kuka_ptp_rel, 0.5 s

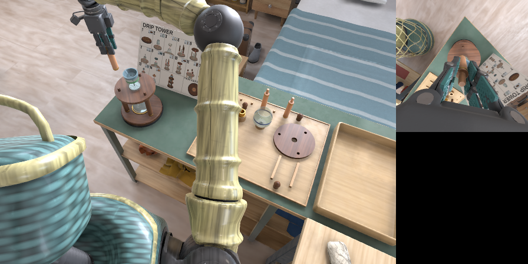R joints 118 6 70 72 123 85 -29, 797 159 412, -2 -1 -100, 100 -3 -2, 20. Torso joints 687. Camera 1 -215 1065, 54 3 -84, 3 -100 -2

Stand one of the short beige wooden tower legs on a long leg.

PTP_REL {A1 -3.86, A2 -1.45, A3 -1.83, A4 2.02, A5 -2.93, A6 -5.09, A7 2.02}
GRIP(0.5)
